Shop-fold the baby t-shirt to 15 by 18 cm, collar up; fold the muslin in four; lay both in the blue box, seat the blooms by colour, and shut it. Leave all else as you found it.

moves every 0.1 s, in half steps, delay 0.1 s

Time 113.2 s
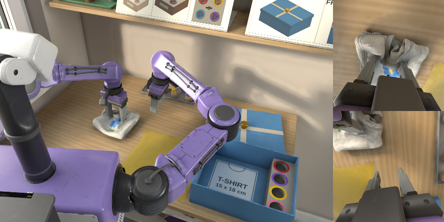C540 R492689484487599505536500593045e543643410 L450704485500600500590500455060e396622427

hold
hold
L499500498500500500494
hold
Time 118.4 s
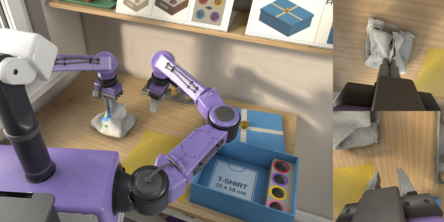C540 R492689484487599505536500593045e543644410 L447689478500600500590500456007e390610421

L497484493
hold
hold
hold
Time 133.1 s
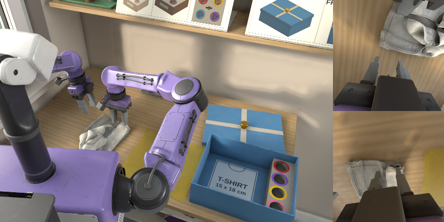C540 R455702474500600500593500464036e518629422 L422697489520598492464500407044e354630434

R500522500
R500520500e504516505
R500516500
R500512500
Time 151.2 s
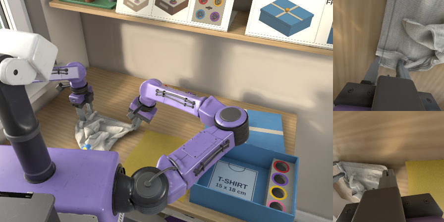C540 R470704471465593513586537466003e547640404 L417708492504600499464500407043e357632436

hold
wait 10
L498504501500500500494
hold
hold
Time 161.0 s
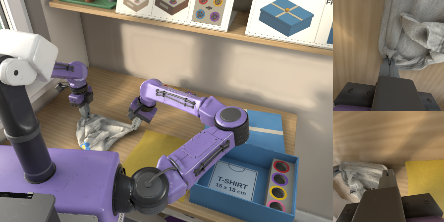C540 R470704470465593513586537466003e547640404 L416709492504600499464500407005e381614426

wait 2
R500498500 L500502500
L500500500
R500494500 L502496499
R500492500 L502490499
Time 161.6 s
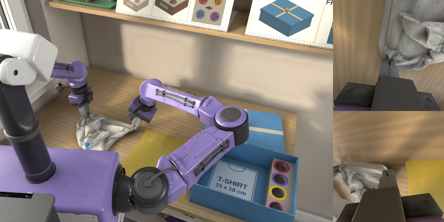C540 R470703470465593513586537466003e547640404 L416708492504600499464500407005e382613426

R500488500 L503486497
R500486500 L503482497
R500482500 L503478497
R498482501 L503476497
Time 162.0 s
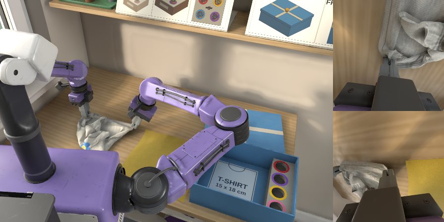C540 R470701471466593513587537466003e547639404 L416706492503600499464500407004e382612425

R497480500 L502474499
R497478500 L502472499
R497476500e500500500 L500470500
R498474501502500499500e502494496 L500468500502500499500
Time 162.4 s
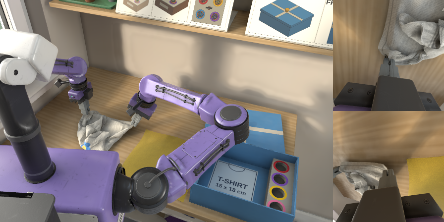C540 R470698471466593513587537466003e547638404 L417702491503600499464500407004e381611424

R498470501503500497500e500494497 L498466501
R497464503505500496500 L497462503504500499500
R494458502506500495500 L495458504506500498500
R494454502508500494500 L495452504509500498500
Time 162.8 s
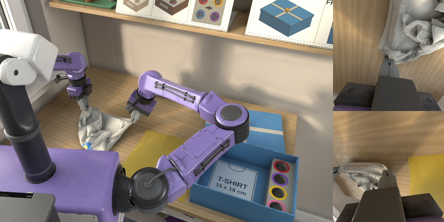C540 R470694471467593515587536467003e547636403 L417697492504600500464502407004e380608422

R493450503508500494500 L493448503510500497500
R493446503508500491500 L493446503512500496500
R494444505510500490500 L493444503512500496500
R492440506511502488500 L494442505513500494500
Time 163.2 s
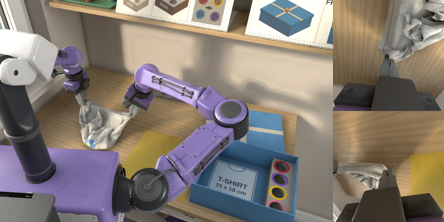C540 R469687471470594519588535468003e546633403 L416690492506600505464507407004e379605420

R492440506512502490500e487472500 L492440506513500494500
R492436506514502489500e487472500 L492438506515500493500
R492436506514500489500 L493436508516500495500
R493436508514500489500 L493436508516500495500e488468463
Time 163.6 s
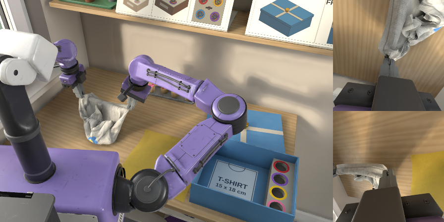C540 R467677473476594525590531470003e543628403 L414680493509599513464516408004e375599414

R493436508514500489500 L493436508516500495500e489470465
R495436509514502489500 L493438508516500495500e488472466
R496436508516502487500 L493440508518500493500e485476466
R496440508516502487500 L496442508518500493500e485478469
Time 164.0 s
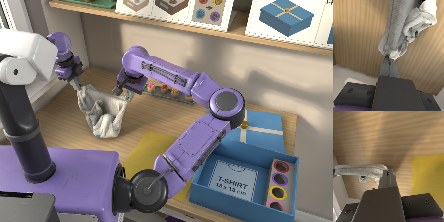C540 R467667474482593532592528471003e541623403 L414671495512597522465525410004e374594409

R496442508516500487500 L496444508517500492500e486480470
R499444508514500489500 L499444508515500493500e486482473
R500448510515500490500 L500446510515500493500
R502448512515502490500 L500448510516500495500
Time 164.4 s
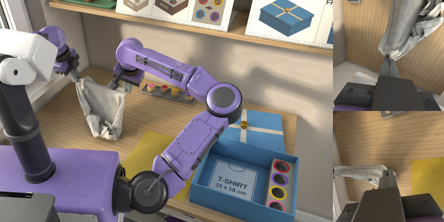C540 R466660475487591539593525473003e539619402 L413664496515595529466532412004e372592406

R502448512517502492500 L502448512518500493500
R501446514518502491500 L501448514521500494500
R503446516520502489500 L501446517522500492500
R502444519521502488500 L502444519522500492500
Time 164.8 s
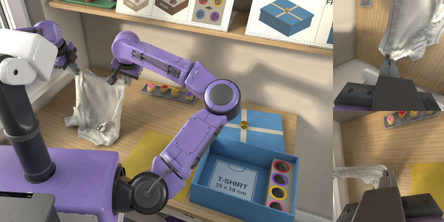C540 R467651477492588547594522474003e537615401 L414655498519590539467543416004e370590401

R504444520521502488500e486482496 L501442520524500491500
R502442522521502488500e487484497 L502442522524500491500
R502442522524502488500 L502442522524500491500
R502442522524502488500 L503442523524500491500
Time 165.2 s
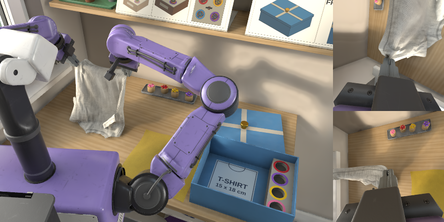C540 R467643480498582557595519475003e535612400 L414646501523584549469554422004e368588398

R503442523524502488500 L503444523525500490500
R503444523524502488500 L503444523525500490500
R503446523524502488500 L503446523525500490500
R502448522524502488500 L503448523524500491500
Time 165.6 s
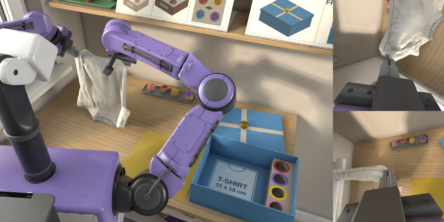C540 R467634484504575566596516477003e533609399 L414638504527576559472565429004e366587395

R502450522521502488500e486490501 L502450522524500491500
R502452522521502488500 L502450522522500492500
R502454522520502489500 L501454520522500492500
R501458520520502489500 L502456519519500492500
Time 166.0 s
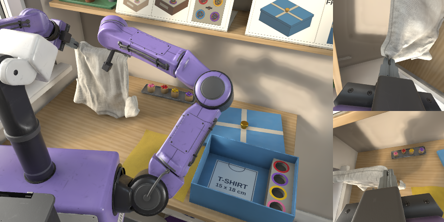C540 R468627487509567574597513477003e531607399 L415631508530568567475573437004e365586394

R501460517518502491500 L501462517518500493500
R501466514515502493500 L501466514515500493500
R502470512513502494500 L503470513513500494500
R502476512512500496500 L502476512512500496500
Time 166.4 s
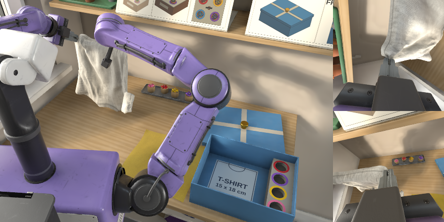C540 R468622489512561579597511477003e529606399 L415626510532562572477579443004e365586393

R501482507 L502482509510500497500
R501488507506500498500 L499488506
R500492503 L500492503
hold
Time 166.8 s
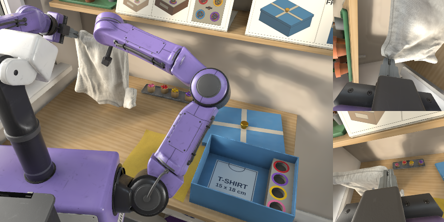C540 R468620491513557581597510477003e528605399 L415623511533557575479582447004e364586393

R500498500502500499500
hold
hold
hold
